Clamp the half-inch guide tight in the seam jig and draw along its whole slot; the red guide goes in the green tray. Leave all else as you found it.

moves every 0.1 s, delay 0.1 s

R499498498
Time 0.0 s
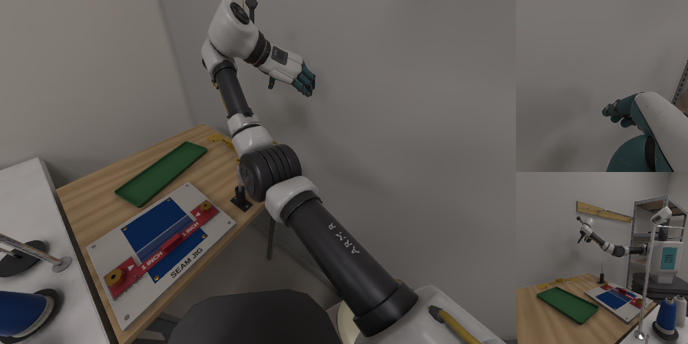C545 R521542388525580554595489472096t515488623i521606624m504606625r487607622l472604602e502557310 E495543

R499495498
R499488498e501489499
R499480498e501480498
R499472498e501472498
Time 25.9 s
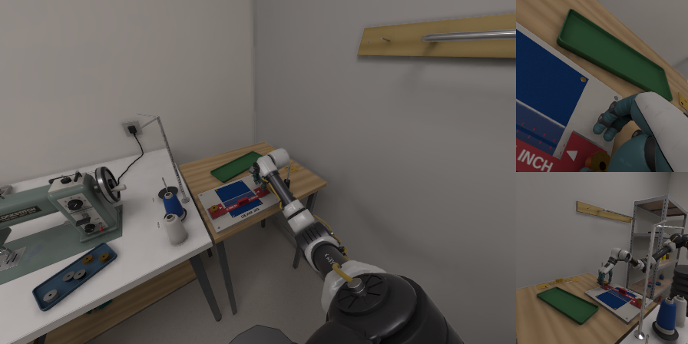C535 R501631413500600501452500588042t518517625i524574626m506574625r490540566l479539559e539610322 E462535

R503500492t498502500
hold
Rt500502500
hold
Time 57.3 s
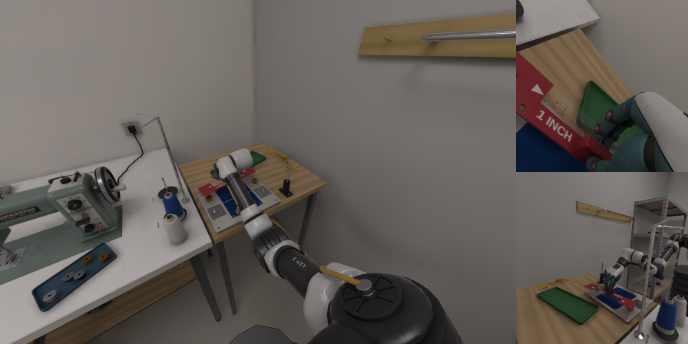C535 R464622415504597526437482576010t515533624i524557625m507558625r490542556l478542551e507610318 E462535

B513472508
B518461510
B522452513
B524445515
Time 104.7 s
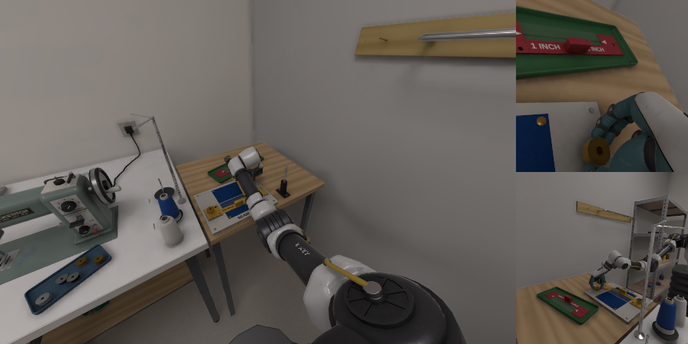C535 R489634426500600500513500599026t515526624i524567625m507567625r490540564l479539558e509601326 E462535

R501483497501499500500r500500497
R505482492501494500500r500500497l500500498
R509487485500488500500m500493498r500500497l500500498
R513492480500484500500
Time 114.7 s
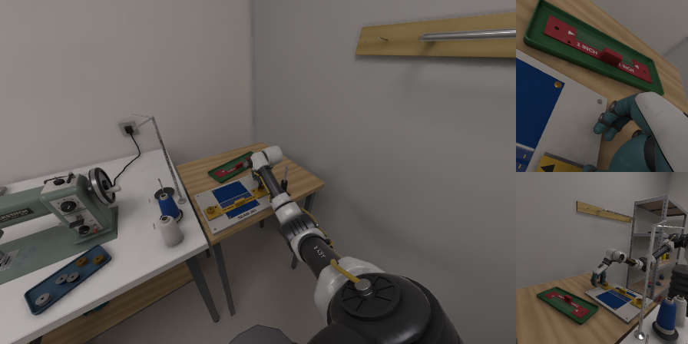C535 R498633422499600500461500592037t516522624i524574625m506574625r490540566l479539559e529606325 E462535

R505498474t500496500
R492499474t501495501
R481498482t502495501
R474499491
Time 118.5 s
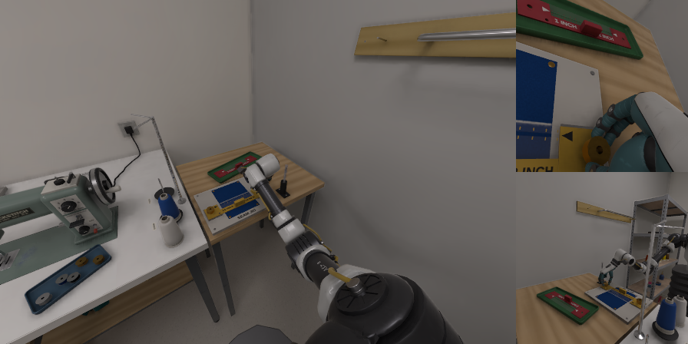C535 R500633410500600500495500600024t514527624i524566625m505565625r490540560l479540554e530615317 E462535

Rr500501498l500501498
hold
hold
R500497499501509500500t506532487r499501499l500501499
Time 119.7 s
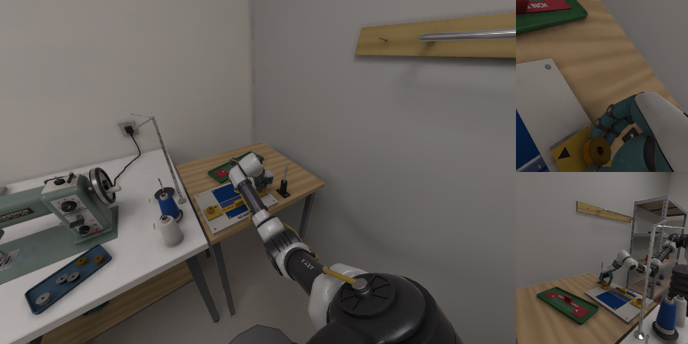C535 R501633410500600500550500587023t511527624i525565625m506566625r490542556l478542551e515613318 E462535

Rt512532487r500501500
hold
R501497499500505500500
R501497499500513500500
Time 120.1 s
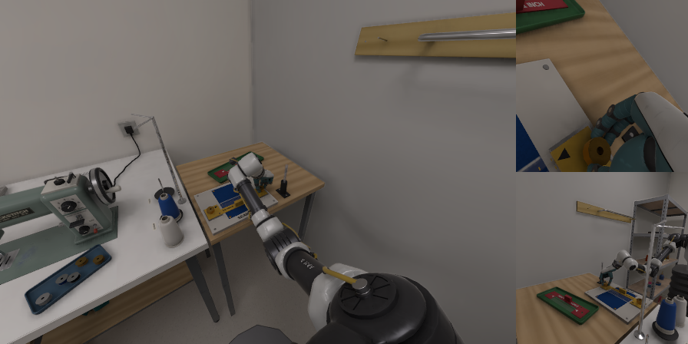C535 R500633410500600500551500586023t512527624i524565625m506565625r490543556l478542551e515613318 E462535

R500497499500515499500
hold
Rt512533487
hold
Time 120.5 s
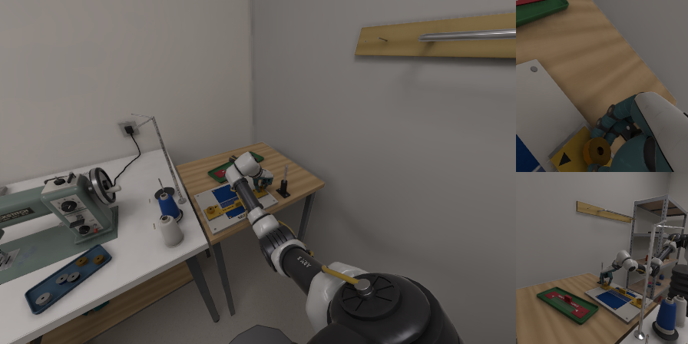C535 R501633410500600500562500578023t511527624i524565625m506565625r490543556l478542551e512611319 E462535

hold
Rt507517495i498492497m500492497
Rt499500500i500499500m500499500
Rt500498500i500502500m500502500
Rt501497500i500504500m500504500
Rt503494500i500508500m500508500r500499502l500499501
R500498498t504495500i500507500m500506500r500500504l501498505
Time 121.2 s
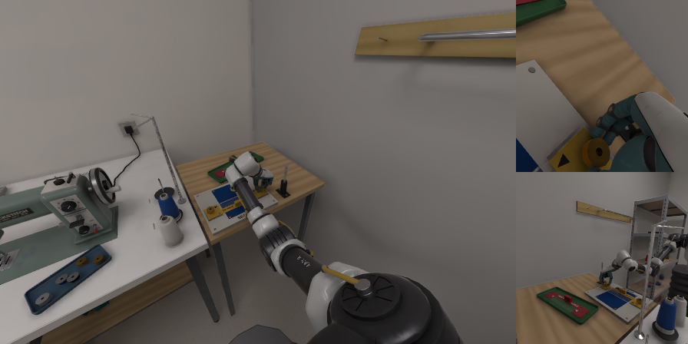C535 R501633410500600500563500578031t511523624i524568625m506569625r490543556l478542551e512611319 E462535

Rt503497500i500504500m500503500r500499504l500499503
Rt502500500r500497504l501498505
Rt501501500r500497504l500499504
Rt501501500r500499504
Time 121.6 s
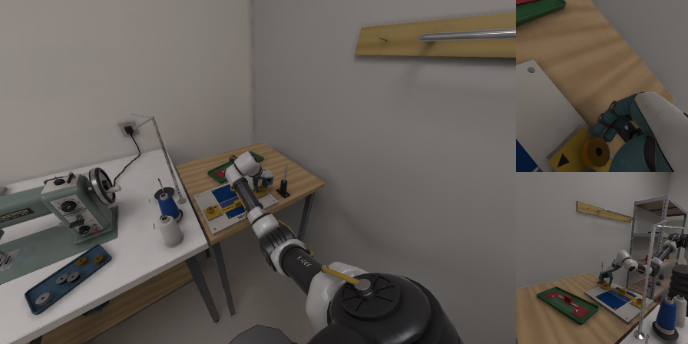C535 R501633410500600500563500578039t514519624i524573625m506573625r490541561l478540556e511610319 E462535

R500493498r500501503l500500502
R500484498r500500502
R501470500r500500502l501500501
R502457504501498500500
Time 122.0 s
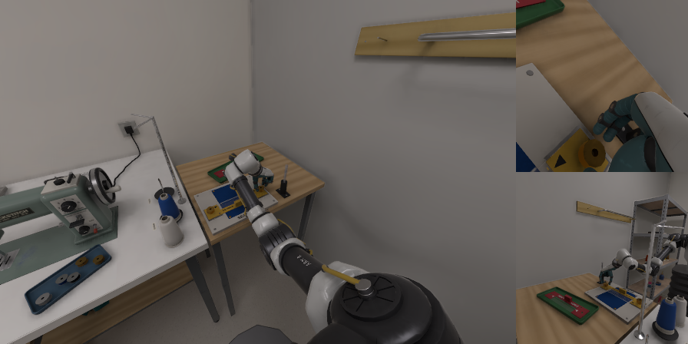C535 R501630410500600500563500578039t515520624i524573625m506573625r490540565l478539559e511610319 E462535

R507450512500493500500
R514450523500488500500
R520453533500484500500
R523458539500481501500
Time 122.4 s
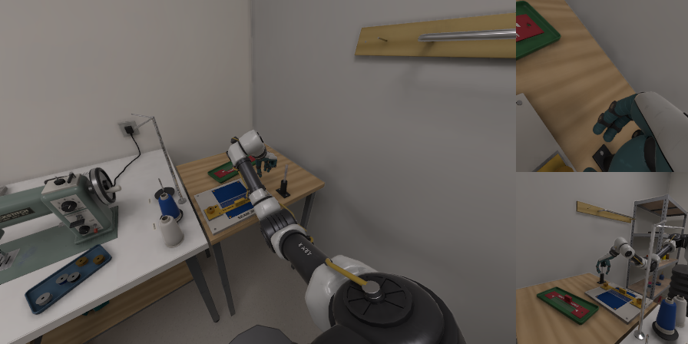C535 R505611417500600500554500584039t515520624i524573625m506573625r490540566l479539559e512601326 E462535

R524462540500479501500
R524464540501479500500
R525468535501479500500
R525473529501479500500
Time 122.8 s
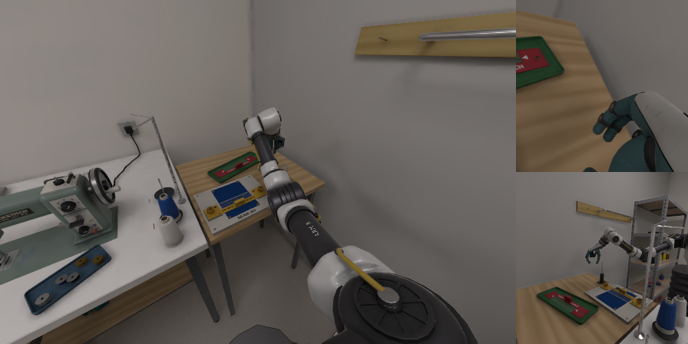C535 R514597434500600499528501596038t515520624i524573625m506573625r490540566l479539559e516584336 E462535

R528482519501479500500
R530493507501479500500
R531506493501480500500
R529517481501483500500
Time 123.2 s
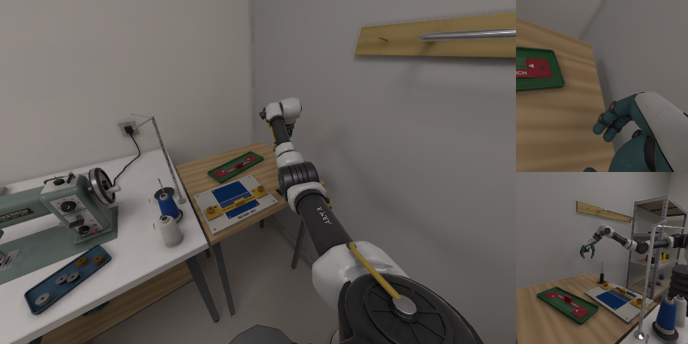C535 R526592440500600499500501600038t515520624i524573625m506573625r490540566l479539559e523570341 E462535

R526524472501486500500
R522528466500488501500
R519529464500490501500
R518529463500491500500
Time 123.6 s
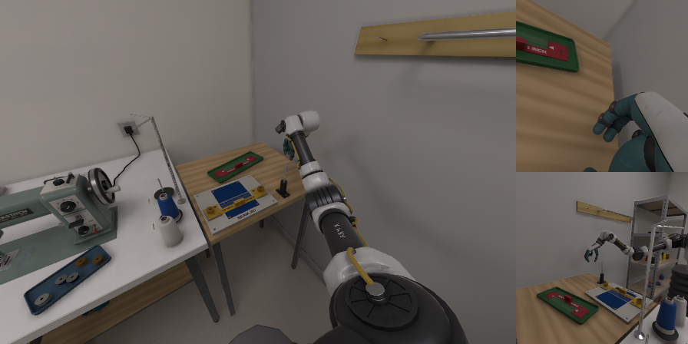C535 R535602430500600500480500598038t515520624i524573625m506573625r490540566l479539559e543586335 E462535

R516527466500493500500
R512522472499494501500
R508515480499496501500
R504507489499498501500
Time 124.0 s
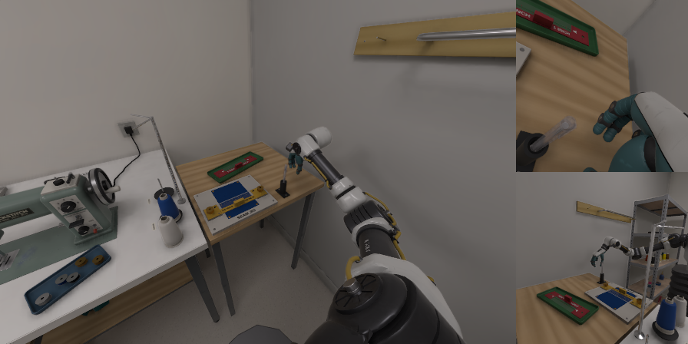C535 R541613419501600501470500596038t515520624i524573625m506573625r490540566l479539559e569590323 E462535

R501502495
hold
hold
hold
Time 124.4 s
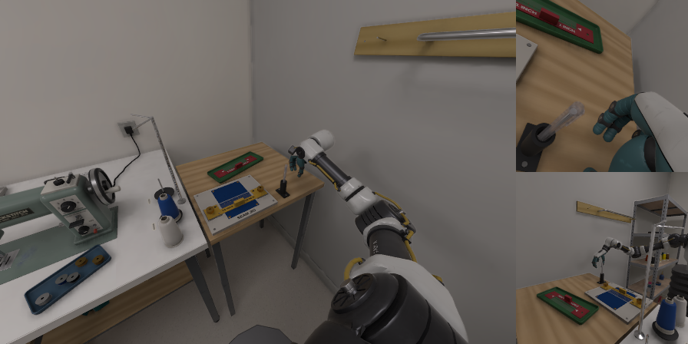C535 R542614417500600500470500595038t515520624i524573625m506573625r490540566l479539559e575588320 E462535

hold
R498499498i500499500m500499500
R493499496t500504500i500496500m500495500
R487500494
R482501492t500504500i500496500m500495500
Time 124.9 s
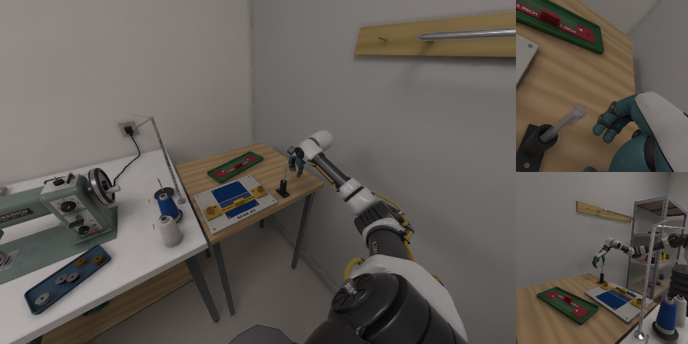C535 R540614416500600500470500595034t515522624i524571625m506570625r490540566l479539559e575588320 E462535

R480501492t500504500i500496500
R479501491
R480501491i500499500m500498500
R481500491t501513497i499494499m500493498r500500498l500500498
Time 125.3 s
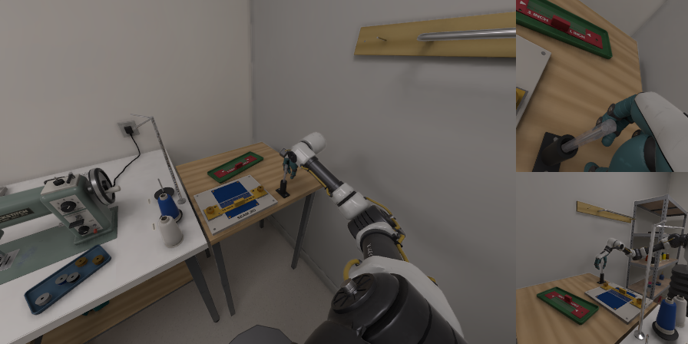C535 R533616413500600500470500595026t515526624i524567625m506567625r490540566l479539559e572592320 E462535

R485498492t500504499i499498499m500498499r500500499l500499500
R490498494t501513496i499493498m500494498r500500498l500500498
Rt499494502i501503501m500504502r500500501l500500501
hold
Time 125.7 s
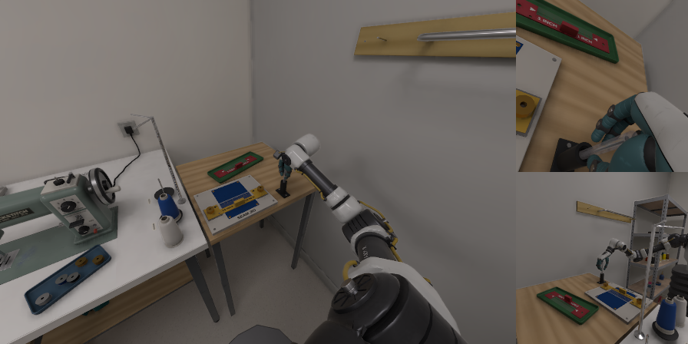C535 R528616411500600500470500595010t516536622i523562624m506561624r490540565l479539558e569596320 E462535

hold
R500498499m500502500
Rt500506500i500495500m500494500
Rm500494500
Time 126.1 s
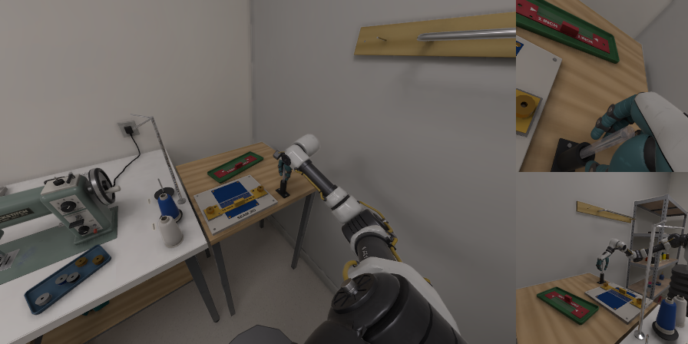C535 R528616411500600500470500595023t515528625i524566625m506566626r490540566l479539559e568596320 E462535

Ri500494500
Rt500505500i500494500m500494500
Rt500504500i500495500m500494500
Rt500504500i499494500m500494500
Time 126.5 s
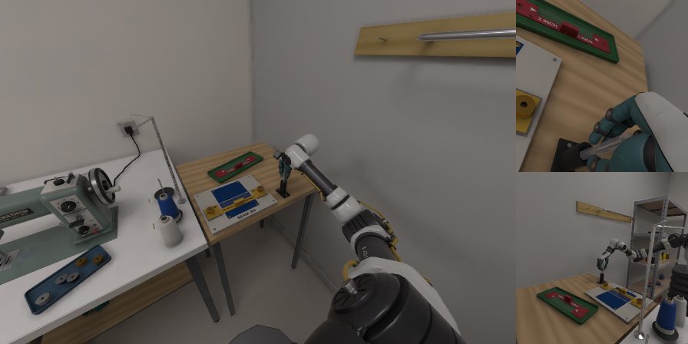C535 R528616411500600500470500595008t515535624i524558626m506558626r490540566l479539559e568596320 E462535

Rt500500499i499494500m500494500
Rt501505498i499497499m500497498
Rt501512496i499496497m500495496r500500498l500500498
Rt502520493i498494496m500494495r500500497l501500497
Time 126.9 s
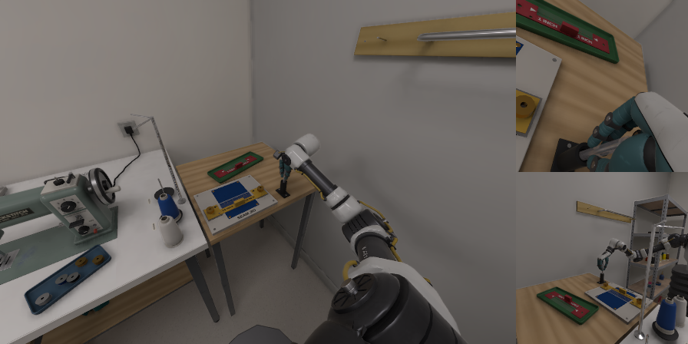C535 R528616411500600500470500595005t515535624i524555626m506554626r490540566l479539559e569596320 E462535

Ri498493497
Rt502516494i498492497r500500497l501501497
Rm499492496r500500497
Ri498491497l500500498
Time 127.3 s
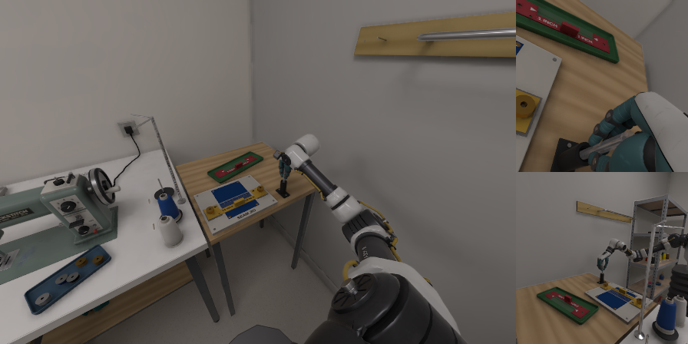C535 R528616411500600500470500595003t515538624i524557625m506555625r490540562l479540556e568596320 E462535

Rt501515495r500500497l500500498
hold
R499495499r500501497l500501498
R500489499
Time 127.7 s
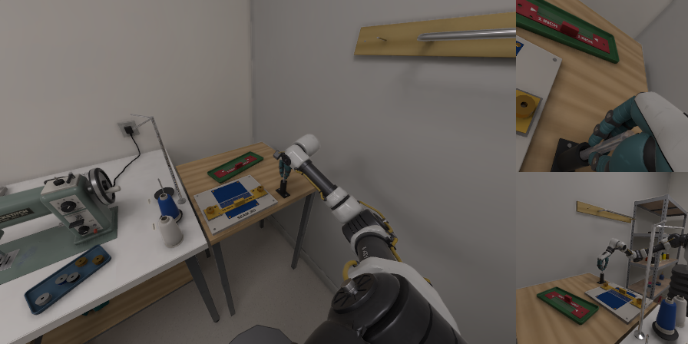C535 R528616411500600500470500595002t515538624i523556625m506555625r491540558l479540553e568596320 E462535

R500481499
R500474498r499501499l500501499
R499470498
R499467499
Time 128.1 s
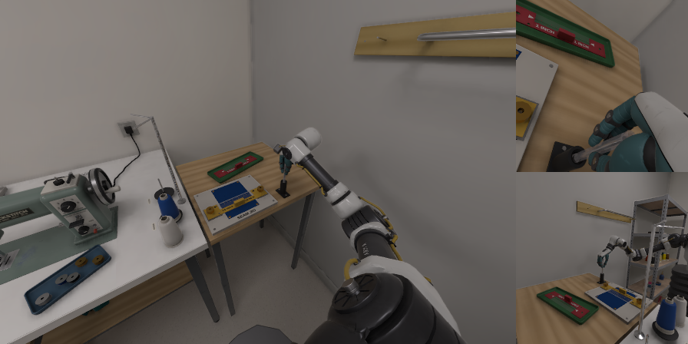C535 R528609411500600500470500595002t515538624i523556626m506555625r490541557l478541552e568594322 E462535

R499469499r500501499l500500499
R499473499
R500481499
R500489499
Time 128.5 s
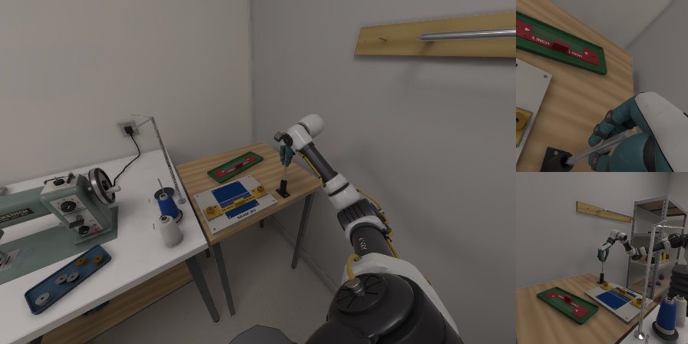C535 R528598411500600500470500595002t515538624i523556626m506555625r490542556l478542551e565591325 E462535

hold
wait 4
R498499498
hold
R499499499
